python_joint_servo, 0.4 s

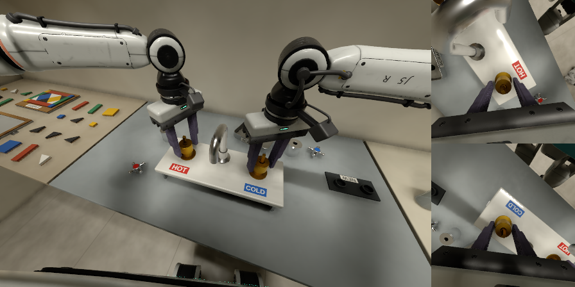R joints 104 32 -93 111 -77 90 -119, 395 -100 108, 0 0 -100, -29 96 0, 51. L joints 113 32 -106 101 108 -83 120, 445 124 109, 0 0 -100, -81 59 0, 57. Torso joints 273. Base. Camera 150 6 442, 69 6 -73, 9 -100 0
right.servo_j([1.815, 0.564, -1.623, 1.932, -1.346, 1.569, -2.078])
right.gripper.move(0.051)
left.servo_j([1.964, 0.554, -1.847, 1.767, 1.884, -1.453, 2.088])
left.gripper.move(0.057)
torso.move(0.273)
base.move(0.000, 0.000, 0.000)

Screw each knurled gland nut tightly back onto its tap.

right.servo_j([1.864, 0.558, -1.680, 1.930, -1.319, 1.529, -1.342])
right.gripper.move(0.026)
left.servo_j([1.907, 0.569, -1.775, 1.771, 1.841, -1.499, 1.357])
left.gripper.move(0.026)
